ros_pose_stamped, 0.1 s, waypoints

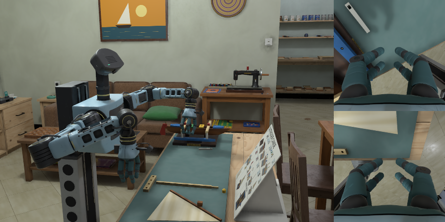R 303 -402 162, 0 0 -100, 0 -100 0, 26, tips 19 -21 131, 19 21 131, -19 21 131, -19 -21 131. L 409 342 120, -6 -28 -96, -37 -89 28, 21, tips 19 19 131, 19 -18 131, -19 -18 131, -19 18 131. Base. Camera 690 -1534 687, -20 95 -23, 98 21 -2
right_pose: {position: {x: 0.3032, y: -0.4020, z: 0.1618}, orientation: {x: -1.000, y: 0.001, z: -0.001, w: 0.001}}
right_gripper: {position: 0.0261}
right_thumb: {thumb_x: 0.0186, thumb_y: -0.0213, thumb_z: 0.1310}
right_index: {index_x: 0.0186, index_y: 0.0211, index_z: 0.1311}
right_middle: {middle_x: -0.0186, middle_y: 0.0210, middle_z: 0.1311}
right_ring: {ring_x: -0.0186, ring_y: -0.0209, ring_z: 0.1311}
left_pose: {position: {x: 0.4094, y: 0.3416, z: 0.1199}, orientation: {x: 0.971, y: -0.192, z: -0.001, w: 0.142}}
left_gripper: {position: 0.0210}
left_thumb: {thumb_x: 0.0188, thumb_y: 0.0190, thumb_z: 0.1313}
left_index: {index_x: 0.0186, index_y: -0.0183, index_z: 0.1309}
left_middle: {middle_x: -0.0186, middle_y: -0.0181, middle_z: 0.1307}
left_ring: {ring_x: -0.0186, ring_y: 0.0184, ring_z: 0.1305}
base: {forward: 0.0000, left: 0.0000, turn_left: 0.000}

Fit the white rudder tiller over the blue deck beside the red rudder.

right_pose: {position: {x: 0.3027, y: -0.4017, z: 0.1620}, orientation: {x: -1.000, y: 0.001, z: -0.001, w: 0.001}}
right_gripper: {position: 0.0264}
right_thumb: {thumb_x: 0.0186, thumb_y: -0.0208, thumb_z: 0.1310}
right_index: {index_x: 0.0186, index_y: 0.0200, index_z: 0.1310}
right_middle: {middle_x: -0.0186, middle_y: 0.0211, middle_z: 0.1310}
right_ring: {ring_x: -0.0186, ring_y: -0.0205, ring_z: 0.1310}
left_pose: {position: {x: 0.4888, y: 0.3583, z: 0.0869}, orientation: {x: 0.999, y: 0.045, z: -0.007, w: 0.019}}
left_gripper: {position: 0.0212}
left_thumb: {thumb_x: 0.0184, thumb_y: 0.0190, thumb_z: 0.1308}
left_index: {index_x: 0.0186, index_y: -0.0187, index_z: 0.1309}
left_middle: {middle_x: -0.0186, middle_y: -0.0188, middle_z: 0.1309}
left_ring: {ring_x: -0.0186, ring_y: 0.0191, ring_z: 0.1307}
base: {forward: 0.0000, left: -0.0009, turn_left: 0.000}
